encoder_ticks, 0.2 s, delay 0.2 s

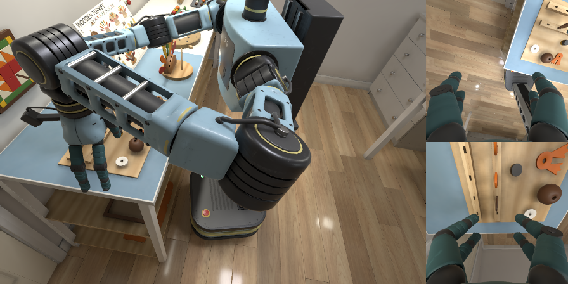R joints 74 -5 -65 51 -114 88 65, 561 75 914, 5 21 -98, -97 26 0, 58, tips 19 -37 131, 19 37 131, -19 38 131, -19 -38 131. L joints 141 70 -124 108 -71 99 -56, 421 339 1074, 0 0 -100, 0 -100 0, 112, tips 19 66 131, 19 -66 131, -19 -66 131, -19 66 131. Torso joints 670. Base. Camera 258 643 1468, -13 -64 -75, -99 11 8
2892,1988,1309,2624,751,3050,2790,58,19,-37,131,19,37,131,-19,38,131,-19,-38,131,3651,2844,637,3274,1244,3176,1413,112,19,66,131,19,-66,131,-19,-66,131,-19,66,131,670,0,0,2048

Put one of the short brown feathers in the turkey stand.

2893,1984,1308,2620,751,3049,2790,58,19,-37,131,19,38,131,-19,38,131,-19,-38,131,3651,2847,636,3272,1243,3177,1410,112,19,66,131,19,-66,131,-19,-66,131,-19,66,131,670,0,0,2048
